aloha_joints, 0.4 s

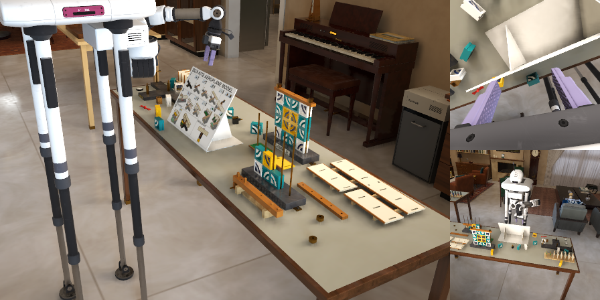R joints -76 109 79 110 63 105 -26, 616 142 322, -20 5 -98, -19 -98 -1, 73. Torso joints 682. Base. Camera -383 -1792 883, 45 79 -43, 87 -49 2
[-1.329, 1.901, 1.372, 1.925, 1.106, 1.825, -0.460, 0.66, 0.682, 0.000, 0.000, 0.000]

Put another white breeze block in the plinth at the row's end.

[-1.442, 1.927, 1.464, 1.733, 1.190, 1.875, -0.094, 0.66, 0.682, 0.000, 0.000, 0.000]
